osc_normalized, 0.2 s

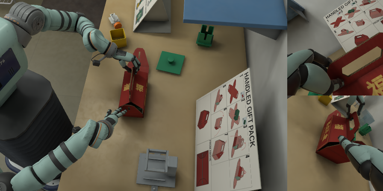R 504 63 110, 0 0 -100, 2 100 0, 23, tips 47 87 62, 23 121 81, 4 126 90. L 458 320 126, 41 -11 -91, -85 -42 -33, 0, tips 13 -36 103, 19 -47 104, 3 -47 104. Base. Camera 820 -265 1090, -24 45 -86, 89 45 -2

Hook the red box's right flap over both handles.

[-0.019, 0.056, 0.009, 0.000, 0.000, 0.000, 0.43, 0.000, 0.000, 0.000, 0.000, 0.000, 0.000, 0.000, 0.000, 0.000, 0.004, 0.002, -0.001, 0.000, 0.000, 0.000, 1.00, 0.000, 0.000, 0.000, 0.000, 0.000, 0.000, 0.000, 0.000, 0.000, 0.000, 0.000, 0.000]
